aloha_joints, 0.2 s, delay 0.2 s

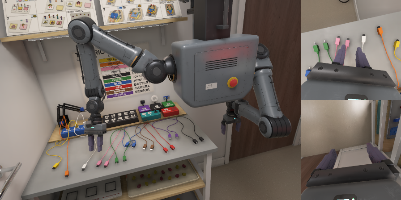R joints -46 -6 7 132 -10 -86 0, 175 -260 691, 0 0 -100, 0 100 0, 94. L joints -13 133 -64 131 -33 -1 86, 24 579 877, -41 16 -90, 37 93 0, 34. Torso joints 453. Base. Camera -727 391 1431, 90 -13 -41, -19 -98 -10
[-0.225, 2.314, -1.111, 2.293, -0.572, -0.023, 1.504, 0.36, -0.795, -0.113, 0.129, 2.300, -0.171, -1.498, 0.000, 1.00, 0.453, 0.000, 0.000, 0.000]

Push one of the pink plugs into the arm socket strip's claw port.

[-0.397, 2.170, -0.912, 2.279, -0.807, -0.134, 1.637, 0.36, -0.794, -0.115, 0.130, 2.299, -0.171, -1.498, -0.002, 1.00, 0.453, 0.000, 0.000, 0.000]
